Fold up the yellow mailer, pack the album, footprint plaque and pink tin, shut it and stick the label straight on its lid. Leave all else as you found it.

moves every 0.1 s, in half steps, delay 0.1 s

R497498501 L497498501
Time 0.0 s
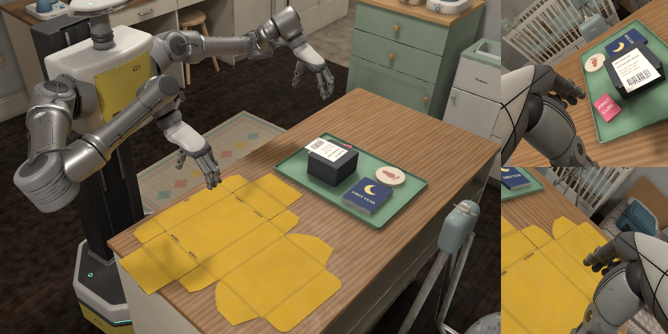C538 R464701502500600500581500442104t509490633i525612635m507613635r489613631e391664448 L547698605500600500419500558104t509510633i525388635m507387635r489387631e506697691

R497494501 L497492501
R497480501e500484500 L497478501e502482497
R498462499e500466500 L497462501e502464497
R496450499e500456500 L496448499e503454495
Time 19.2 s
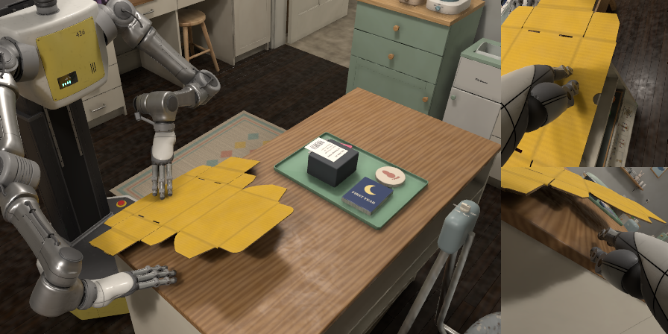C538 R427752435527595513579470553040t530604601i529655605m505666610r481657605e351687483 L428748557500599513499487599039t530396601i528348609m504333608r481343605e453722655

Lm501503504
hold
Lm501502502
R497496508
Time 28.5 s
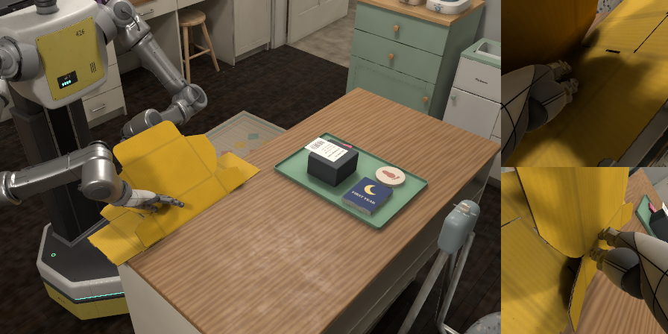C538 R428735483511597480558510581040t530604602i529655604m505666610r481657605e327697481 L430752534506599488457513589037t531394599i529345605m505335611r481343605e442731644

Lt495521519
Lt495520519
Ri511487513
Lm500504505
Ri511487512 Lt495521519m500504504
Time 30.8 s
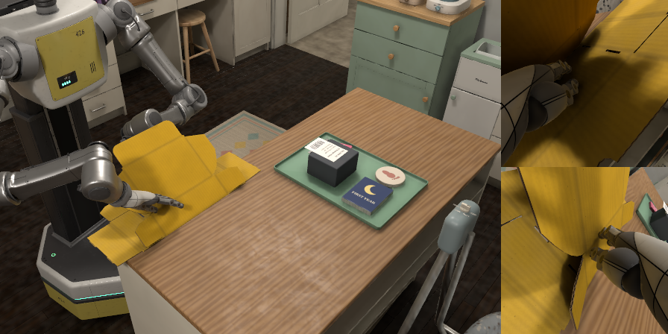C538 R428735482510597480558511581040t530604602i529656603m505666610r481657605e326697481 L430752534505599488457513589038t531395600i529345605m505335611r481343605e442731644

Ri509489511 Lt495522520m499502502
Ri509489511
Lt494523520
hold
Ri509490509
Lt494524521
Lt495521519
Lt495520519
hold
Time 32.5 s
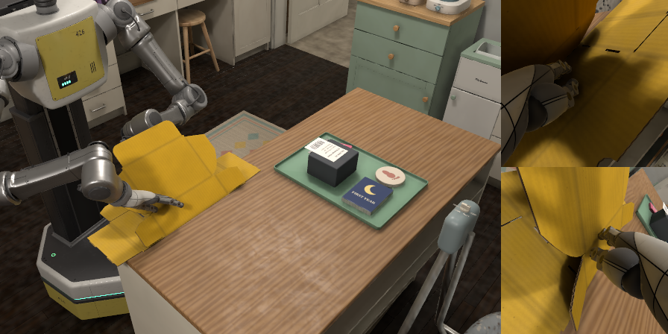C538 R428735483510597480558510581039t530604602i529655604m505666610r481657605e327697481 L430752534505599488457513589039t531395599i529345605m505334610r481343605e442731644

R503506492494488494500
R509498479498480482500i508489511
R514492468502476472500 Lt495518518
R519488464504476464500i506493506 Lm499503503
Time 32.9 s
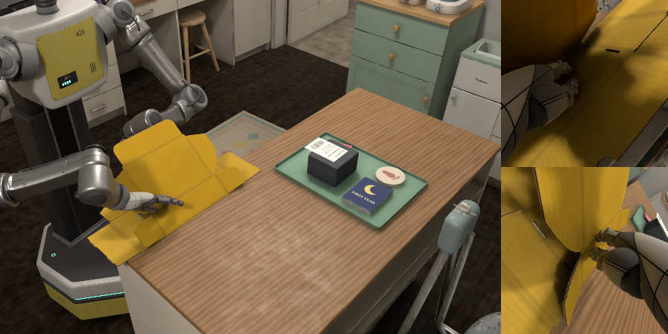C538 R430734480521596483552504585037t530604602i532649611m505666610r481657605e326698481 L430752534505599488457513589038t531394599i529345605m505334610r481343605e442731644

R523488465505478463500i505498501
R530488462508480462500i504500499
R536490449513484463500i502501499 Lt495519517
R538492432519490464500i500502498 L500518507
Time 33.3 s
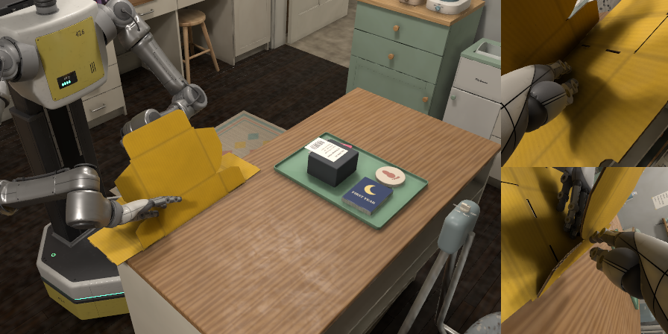C538 R438731470551586497536482592035t530604602i538645613m505666610r481657605e328701483 L430752534505599488457513589038t531394599i529345605m505334609r481343605e442731644

R533504428523502479500i494508493 L500498507
R524520435524518497500i493509492 L500470507t495522519
R514518457516518506500i493507494 L504440522t496515513
R504506483507510504500 L509418540t498510508m500500501e537468498
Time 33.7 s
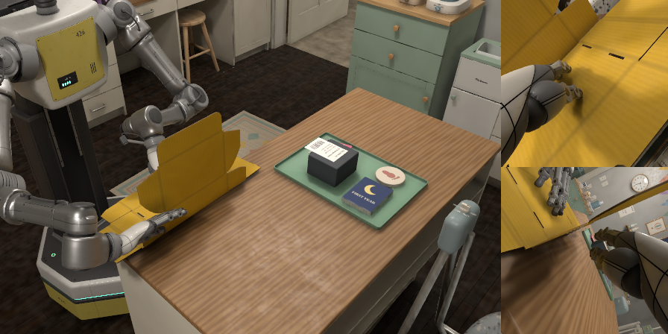C538 R444734458558581507539465585039t530604602i532654606m505666610r480657605e338700484 L431748535505599491457510590052t527409614i529345605m504337612r481343606e443730643

L509432537t502490492m501498498
Ri499500499 L504468519t504485488
Ri499501499 Lt504485487
Ri499500500 Lm500499499
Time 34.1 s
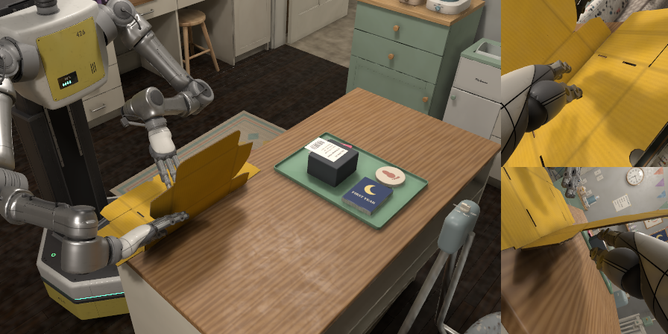C538 R444734457557582507541464584040t530604602i529655605m505666610r480657605e340699484 L432737540504600492457509590045t529401607i529345605m505335611r481343606e448725643

L499500502
Ri500499500 Lt500499499
hold
R501498506 L499498504
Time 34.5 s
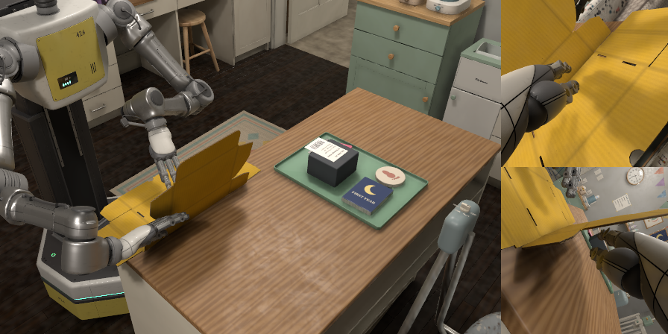C538 R444734457557582507541464584040t530604602i528655605m505666610r480657605e340699484 L432737540504600493457509590040t530396602i529345605m505334610r481343606e448725643

hold
R499498504
Ri500500501
hold
Lt500501501i500500501
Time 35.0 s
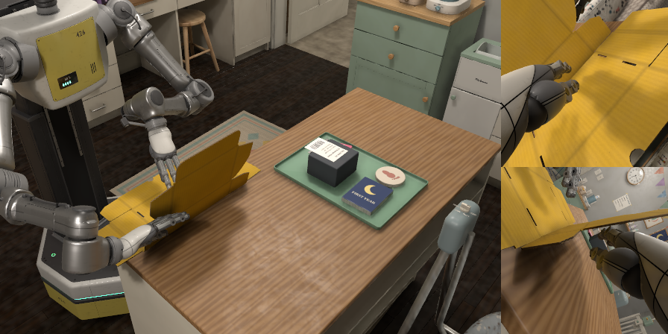C538 R444734457557582507541464584040t530604602i529655604m505666610r480657605e340699484 L432737540504600493457509590039t530395601i529345605m505334610r481343606e448725643

Lt496514513i499507508m500504504r500501501
Lt489547532i498521520m501514513r502509508
Lt483583534i497531524m501533520r504521517
Lt483593518i497529519m501542519r506528519
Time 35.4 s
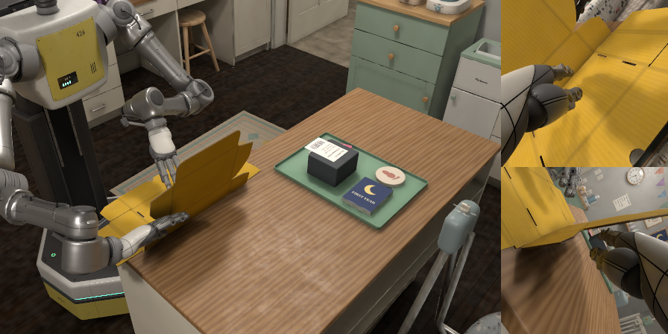C538 R444734457557582507541464584040t530604602i529655605m505666610r480657605e340699484 L432737540504600493457509590057t523425625i527359619m505344620r482350611e448725643

Lr505533516
Li499512505m501518504
Lt498515496m500509501
hold
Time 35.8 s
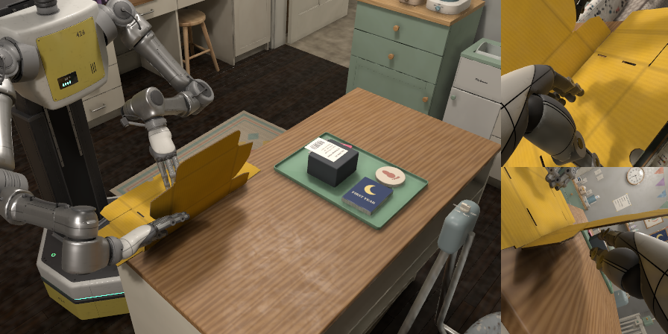C538 R444734457557582507541464584040t530604602i529655605m505666610r480657605e340699484 L432737540504600493457509590103t510502635i525384633m506382635r488384630e448725643

R490496493 L506498502500508500500t500501499i500506501m500504500r500503500
R463494466 L526494493502526501500t501494500i500508501m500506500r500507500
R437490439 L544488488503542499500t501491500i500510500m500509500r500509500
R425490429 L552484487503550499500t502490500i500510500m500510500r500510500
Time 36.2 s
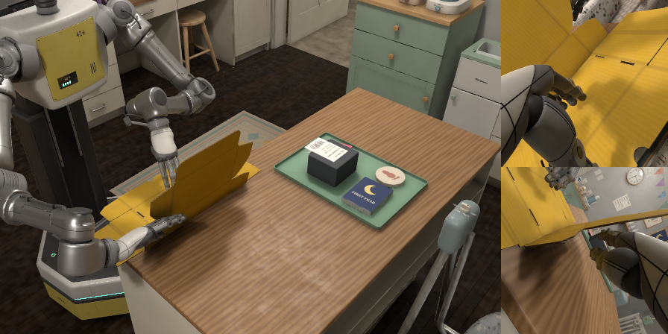C538 R441734453557582507541464584040t530604602i529655605m505666610r480657605e339698483 L434737540504600493465508593098t509506634i525393636m506390635r488390631e451723644

R419490437e487462479 L553484485503550502500t501494500i500504500m500511500
R413496464502502501500 L553484485503550502500t501494500i500504500m500505500r500506500
R408502494506502502500 L553484485502552501500t500498500i501500500m501500500r500505500
R416512536509502501500 L553488485502552501500t500490500i500505500m500501500
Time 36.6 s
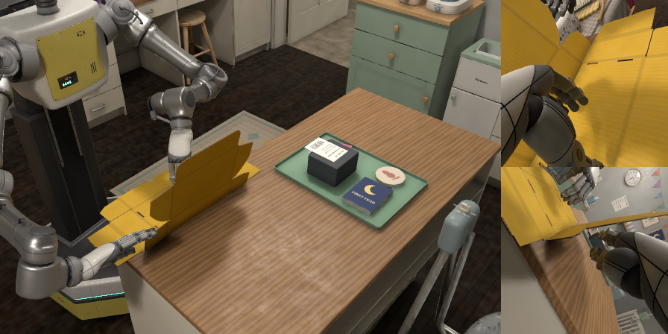C538 R424733440557582507541464583040t530604602i529655605m505666610r480657605e332693480 L445734536501600496501504600078t511496634i525401636m506402635r488400631e462709647

R427516569509502501500 L552498484502548501500t500499500i500502500m500503500
R434518586509502501500 L544520484502542501500m500503500
R435518587509502501500e396532527 L533536486502534501500
R436520585512502501500e404524530 L516536494500518500500
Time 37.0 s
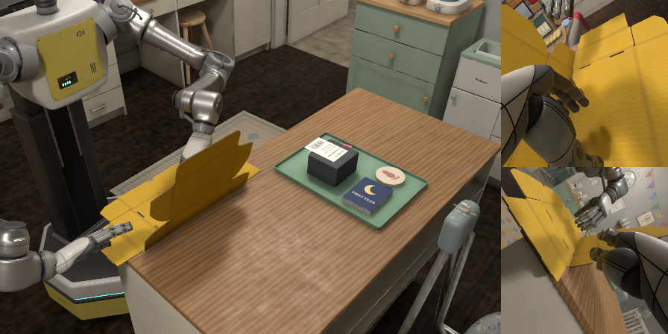C538 R407736451557582510544460580040t530604602i529655605m505666610r480657605e307702483 L456735532499600498536502593072t512492634i525405636m506404635r488404631e468697643

R436520585512502501500e410522534 L503526499
R437518588510502499500e414520539 L498522503
R437518588510502499500e417516541 L499520504
R436520585512502501500e422510542 L501526506
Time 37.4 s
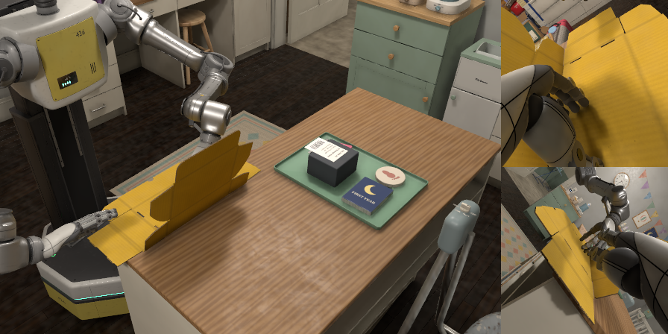C538 R392741472556581515546454576040t530604602i529655605m505666610r480657605e280707492 L458741531499600498544502590074t511494633i525404635m507404635r488404631e467698641

R439522582512502501500e425508544 L502532504
R440522583512502501500e426506547 L502532504t500499501
R441522581509502501500
R441520581509502501500
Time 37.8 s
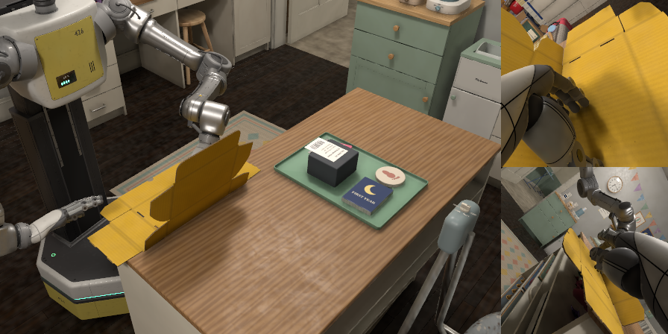C538 R379745487556580519548449572040t530604602i529655605m505666610r480657605e267708500 L458742531500600498544501590074t511495633i525405635m507404635r488404631e467698640

R445522583511502502500 L503532507t500498501
R454534584511500502500 Lm499500501
R472548582512500501500e465516549 Lt500497501
R502562573512502501500
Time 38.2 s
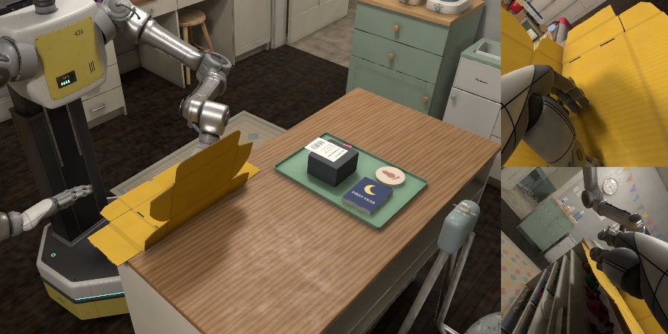C538 R366752507556579524550445567040t530604602i529655605m505666610r480657605e252710514 L458742531501600499544501590074t511495634i525405635m507405635r488404631e467698639

R527572564509502501500
R542578557509502501500
R553574547509502501500 Lt500497501
R567564533506502502500
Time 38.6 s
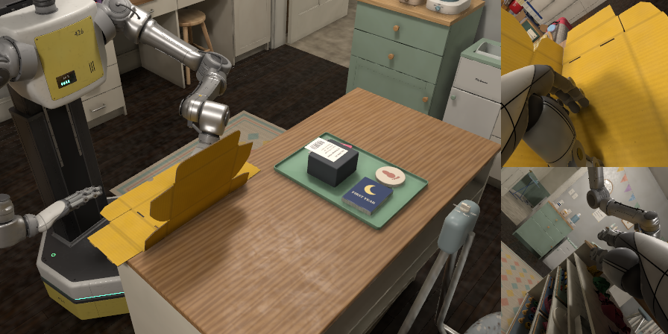C538 R370766520556578528551440562040t530604602i529655605m505666610r480657605e255718519 L458742531501600499544501590074t511495634i525405635m507405635r488404631e467698639

R582546514503502502500 Lt501496501m499500501
R595522491e578532473
R584492482501500503500 Lt500498500i500501500
R538458494503500507500 Lt500494500i500503500m500502500
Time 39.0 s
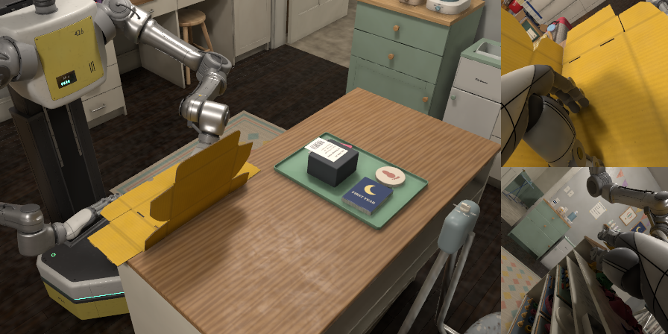C538 R387776523556577531552439560040t530604602i529655605m505666610r480657605e270729519 L458742531501600499544501590073t511494634i525405635m507405635r488404631e467698639

R495436511507502512500 Lt500489500i500506500m500503500
R480434516511504519500 Lt500490500i500504500
R482438512516504527500 Lt500493500i500503500m500501500
R490436508516504530500r501501498 Lt500494500i500502500
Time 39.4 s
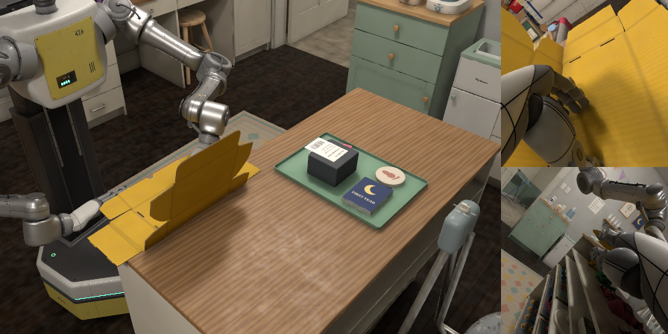C538 R389766524549580534558441556040t530604602i529655605m505666610r480655607e271723512 L458742531501600499543501590074t511495634i525405635m507405635r488404631e467698639

R494442506515504524500 Lt500495501
R498466503508502513500 Li499501501
R502488501502500504500r500504495 Lt500496501m499500501
hold
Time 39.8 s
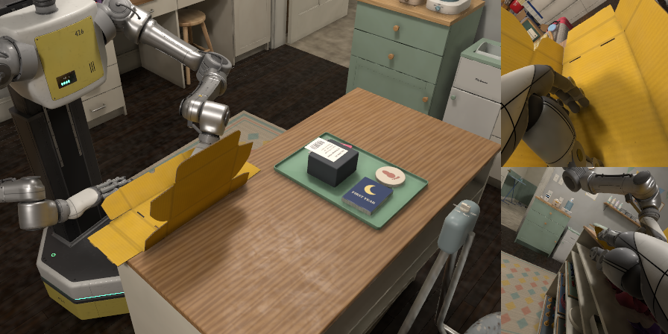C538 R387756526534584541570448549040t530604602i529655605m505666610r482654608e269714503 L458742531500600499543501590074t511495634i525405635m507405635r488404631e467698640

Lt500497500
Rr499503496 L503532507499500502500
R503490499502500504500 Lt500496500
R504470498509504516500
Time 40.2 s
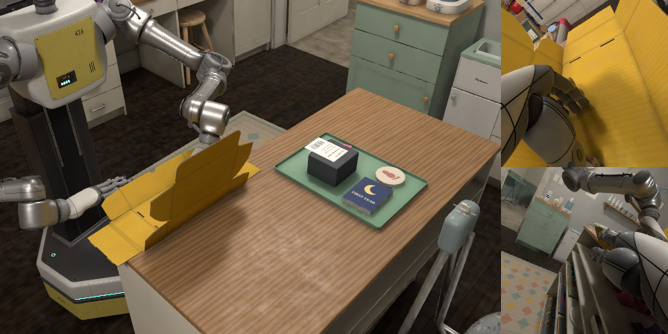C538 R387756526534584541570448549040t530604602i529655605m505666610r482655606e270714503 L458742531500600498544501590074t511495633i525405636m506405635r488404631e467698640

R508450491514506526500e515454455 Lt500497501
R520438480512506529500r499502498e532444442
R534440467509506533500r498502498
R544452459508508534500 Li500500499
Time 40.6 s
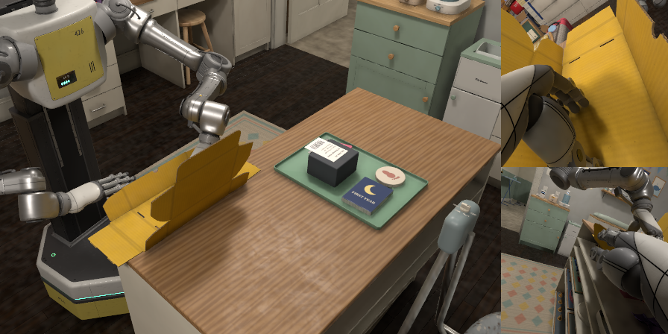C538 R388747524522586547579456543040t530604602i529655605m505666610r482656606e273706495 L458742531500600498544501590074t511495633i524405636m506405635r488404631e467698640

R549472456507510533500r497504496
R548494457505510532500r496504495 Li500501500
R542510466506510528500r494505494
R525510481
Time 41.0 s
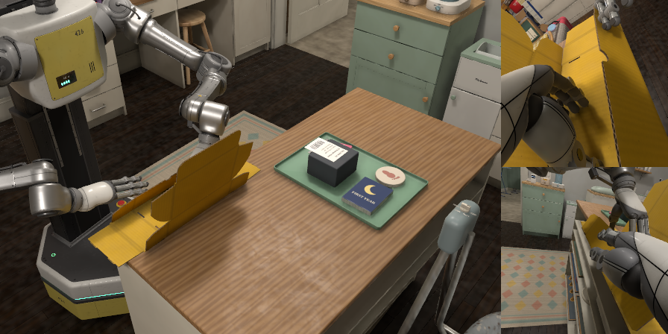C538 R396741516503587550590476537040t530604602i529655605m505666610r485656606e287700486 L458742530501600499543501590074t511495634i524405635m506405635r488404631e467698639

R510504492501504506500r493503496
Rr492503496 Lt500498500i501500500
R504504498
Rr491502497
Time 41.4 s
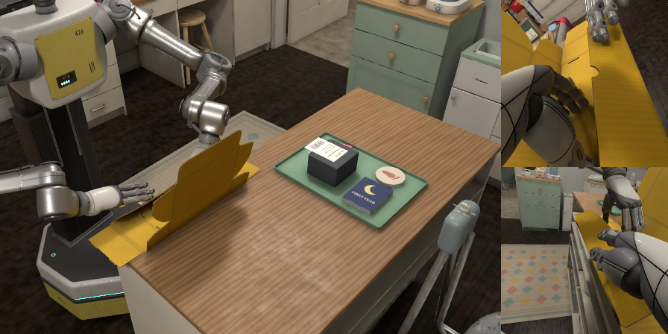C538 R399741514499586551592480535040t530604602i529655605m505666610r487658603e291700484 L458742530501600499543501590074t511495633i524405635m506405635r488404631e467698639

Rr490502497
hold
Rr489501498
Rr488501499
Rr488500499
Rr487500499
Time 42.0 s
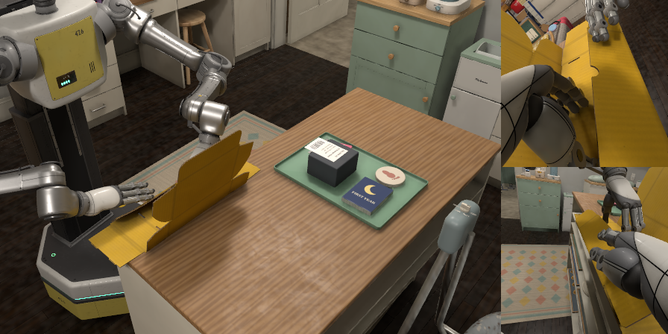C538 R399741514499586551592480535040t530604602i529655605m505666610r486658604e291700484 L458742531501600498543501590074t511495633i524405635m506405635r488404631e467698640

Rr486500498
Rr486500499
Rr485499499
Rr485499500
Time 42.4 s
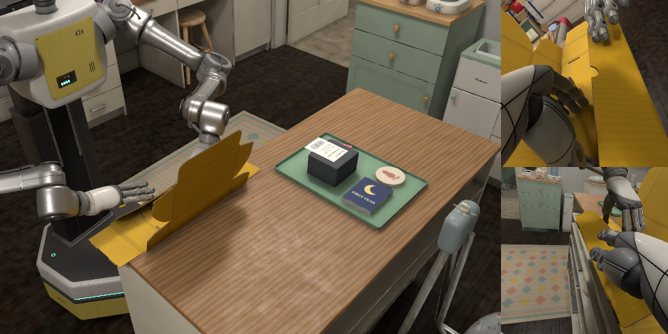C538 R399741514500586551591480535040t530604602i529655605m505666610r485657604e291700485 L458742531501600498543501590074t511495633i524405635m506405635r488404631e467698640

R498502499499504502500r484499500
R485494512498502492500r484498500
R470492523497498483500
R463502531496496478500r490498500
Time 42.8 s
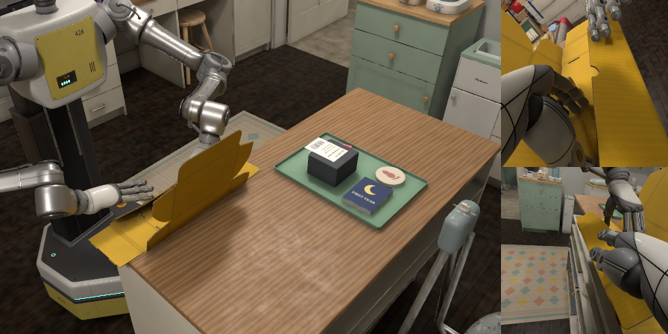C538 R397740515504587550590475536040t530604602i529655605m505666610r473656604e286700486 L458742531501600499543501590074t511495633i524405635m506405635r488404631e467698640

R461516537495494475500
R463532538496494473500r497499501
R461538529497494476500r501499502
R455520506497498486500r503500501
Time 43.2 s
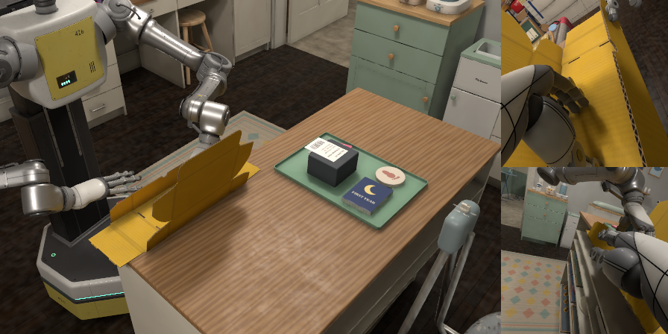C538 R389744522519586547581459542040t530604602i529655605m505666610r467655604e273705494 L458742531501600499543501590074t511495633i524405635m506405635r488404631e467698640

R448500485r508501501
R443490477r509501500
R451490480r509500500
R473494489r507500500
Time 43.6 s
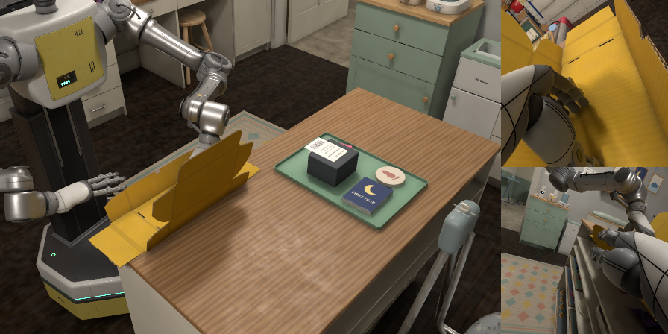C538 R379744520523586546579456542040t530604602i529655605m505666610r474656605e265701497 L458742530501600499543501590074t511495633i524405635m506405635r488404631e467698640

hold
hold
hold
hold
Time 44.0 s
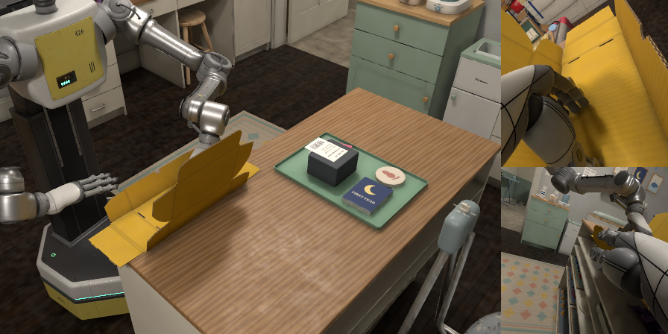C538 R376744518522586547579456542040t530604602i529655605m505666610r481656605e262699498 L458742530501600499543501590074t511495633i524405635m506405635r488404631e467698640

R503500499
R504502498
R504504498
hold
hold
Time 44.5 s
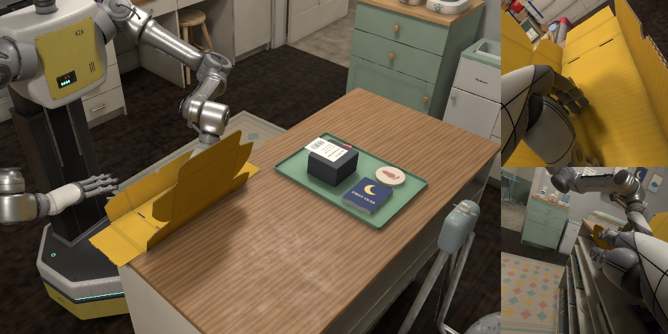C538 R376744518522586547580456542040t530604602i529655605m505666610r481656605e263700498 L458742530501600499543501590074t511495633i524405635m506405635r488404631e467698640

hold
Rt500499501i500499501
Rt495481517i499491510m500494506r500498502
Rt488446533i498477521m501482515r502489511
Rt482410531i497468524m502467520r505477518
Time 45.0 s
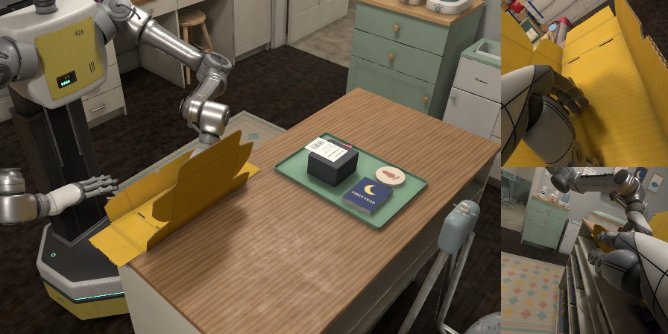C538 R376744518522586547580456542051t525584620i528645616m505658618r482653609e263700498 L458742530501600499543501590074t511495633i524405635m506405635r488404631e467698640

Rt484411515i497470518m502458517r506467521
Ri498480510m501468510r505476513
Rt495469495m500482503r503482507
Rr501490503
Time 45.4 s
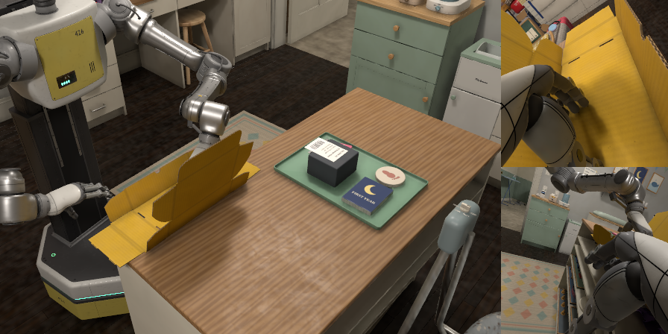C538 R376744518522586547580456542101t510499635i525615634m507616635r488621629e263700498 L458742530501600499543501590074t511495633i524405635m506405635r488404631e467698640

hold
R502494497493496500500t500503500i500498500m500497500r500495500
R504484491476492503500t501507500i500494500m500494500r500493500
R506476484463490504500t502510500i500492500m500491500r500491500
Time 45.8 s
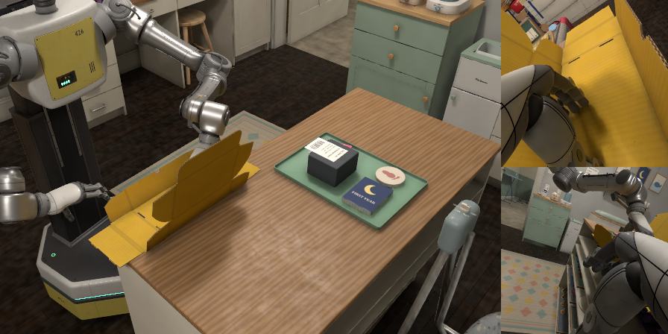C538 R376743517521588543579458545101t509493634i524609636m507611635r489611631e263699497 L458742530501600499543501590074t511495633i524405635m506405635r488404631e467698640

R507474483461488505500t502510500i501492499m500490500r500490500
R509478482461488505500t501505500i501493499m500489500r500489500
R512484482461488505500t501505500m500495500r500495500
R517492482459488504500t500502500i500499500m500500501r500496500
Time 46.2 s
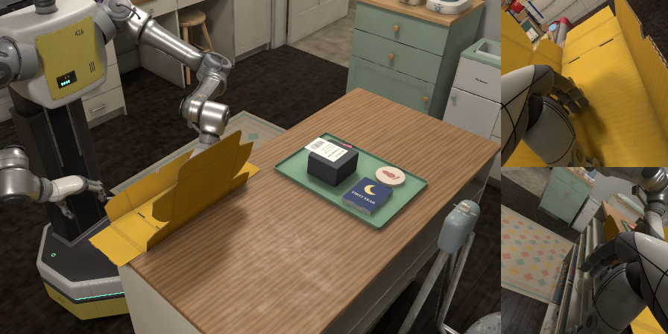C538 R377739512515597518575477562079t511503634i525598635m507598635r489598631e266689490 L458742530501600499543501590074t511495633i524405635m506405635r488404631e467698640

R521504483459488504500t501509500i499497500m500499500
R528508476467490502500t500502500i500498500r500499500
R537504452483494501500t500503500i500497500
R548502438t500497500i500500501m500499500
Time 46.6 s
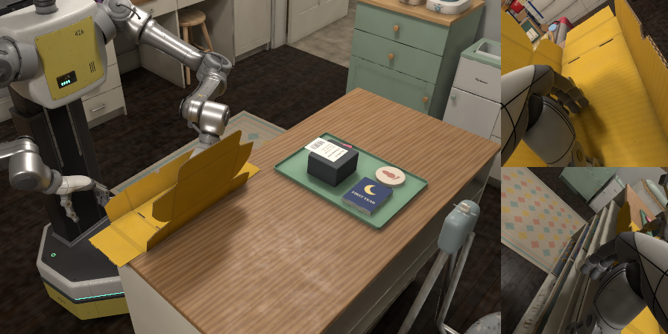C538 R382740506513599493570496571071t512509634i525595635m507597635r489596631e273687486 L458742531501600499543501590074t511495633i524405635m506405635r488404631e467698640

R563500441503500499500m500499500
R574500458507500500500
R582494475511500502500i500500499
R584492496513500506500r499500500
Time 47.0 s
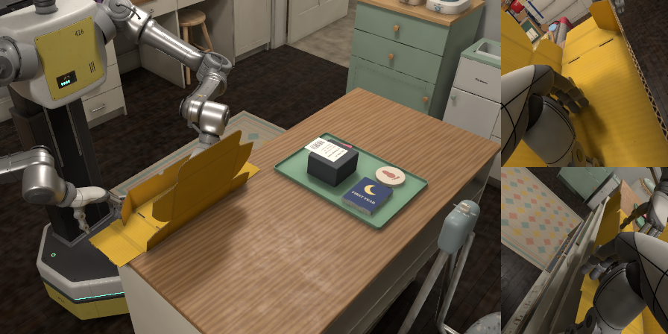C538 R396740495512599496570494572073t511507634i525596636m506596635r489596631e286691482 L458742530501600499543501590074t511495633i524405635m506405635r488404631e467698640

R583492519514500512500r499500500
R579500540508500513500
R570510554499500512500
R549512549
